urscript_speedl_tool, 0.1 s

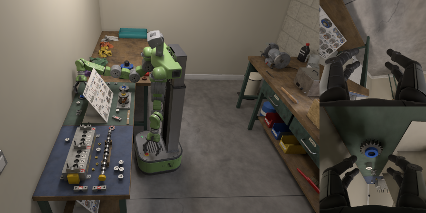R -630 1160 1784, 6 82 -56, 99 0 10, 72, tips 18 -44 146, 18 44 147, -18 44 147, -18 -44 147. L 1 1265 1203, -9 93 -36, 97 0 -25, 64, tips 18 40 146, 18 -40 147, -18 -40 146, -18 40 147. Base. Camera 2023, 3 58 81, 100 -5 0

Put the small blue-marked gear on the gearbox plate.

speedl(in_tool([0.047, -0.008, 0.083, 0.04, -0.01, -0.07]), a=5) # right
rq_move(108) # right
set_thumb([0.000, 0.000, 0.000]) # right
set_index([0.000, 0.000, 0.000]) # right
set_middle([0.000, 0.000, 0.000]) # right
set_ring([0.000, 0.000, 0.000]) # right
speedl(in_tool([0.000, 0.000, 0.000, 0.00, 0.00, 0.00]), a=5) # left
rq_move(126) # left
set_thumb([0.000, 0.000, 0.000]) # left
set_index([0.000, 0.000, 0.000]) # left
set_middle([0.000, 0.000, 0.000]) # left
set_ring([0.000, 0.000, 0.000]) # left
set_base([0.000, 0.000, 0.00])
